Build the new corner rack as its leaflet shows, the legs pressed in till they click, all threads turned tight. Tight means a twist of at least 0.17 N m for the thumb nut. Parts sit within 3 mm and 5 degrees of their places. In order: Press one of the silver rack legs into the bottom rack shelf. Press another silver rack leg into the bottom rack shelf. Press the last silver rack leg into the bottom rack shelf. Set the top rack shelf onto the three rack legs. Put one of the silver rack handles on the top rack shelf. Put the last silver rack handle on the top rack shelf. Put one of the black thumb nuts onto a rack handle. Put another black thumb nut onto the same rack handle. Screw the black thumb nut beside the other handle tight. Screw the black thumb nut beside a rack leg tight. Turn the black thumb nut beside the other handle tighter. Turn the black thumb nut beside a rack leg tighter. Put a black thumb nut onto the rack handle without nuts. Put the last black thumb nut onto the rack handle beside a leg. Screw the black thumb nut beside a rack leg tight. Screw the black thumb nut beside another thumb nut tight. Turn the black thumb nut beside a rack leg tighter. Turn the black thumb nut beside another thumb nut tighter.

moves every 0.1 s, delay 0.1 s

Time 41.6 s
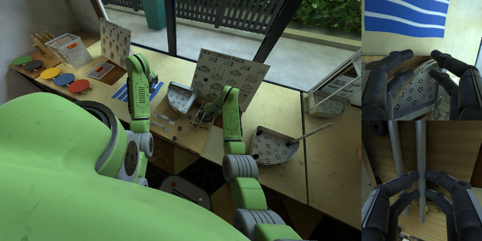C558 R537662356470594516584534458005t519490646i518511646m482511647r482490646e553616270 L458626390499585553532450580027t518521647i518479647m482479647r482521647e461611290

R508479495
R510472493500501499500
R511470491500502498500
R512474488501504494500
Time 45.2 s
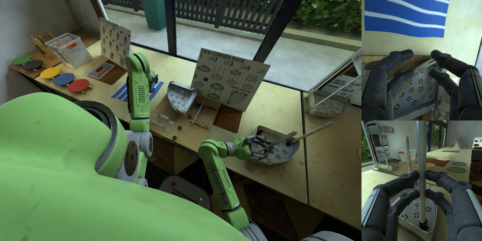C558 R595628294600500506506500400005t519490646i518512646m482511647r482490646e552628216 L458626391499585553532450580027t518521647i518479647m482479647r482521647e461610290

R503504499500500500500
hold
hold
hold
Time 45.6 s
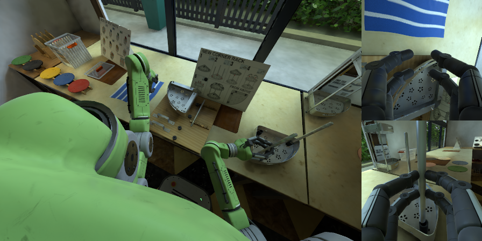C558 R597630294600500506506500400005t519490646i518512646m482511647r482490646e552629216 L458626391499585553532450580027t518521647i518479647m482479647r482521647e461610290

hold
R504504498499500500500
R508508498r500538474
R506510499499500499500
R502509499
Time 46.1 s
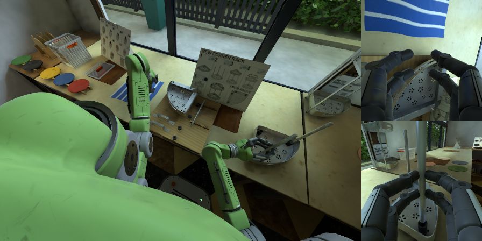C558 R599633294600499506506499400005t519490646i518512646m482511647r482490646e552629215 L458626391499585553532450580027t518521647i518479647m482479647r482521647e461610290

R501504499
hold
R500500499
hold
hold
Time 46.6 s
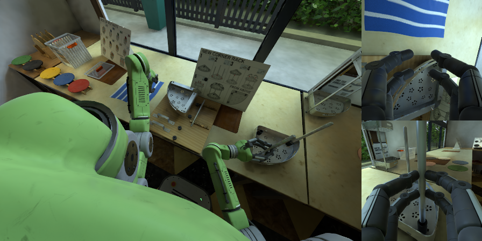C558 R599635294600499506506498400005t519490646i518512646m482511647r482490646e552630215 L458626391499585553532450580027t518521647i518479647m482479647r482521647e461610290

hold
R500502499500501501500
R499505499
R499506499
R500506499
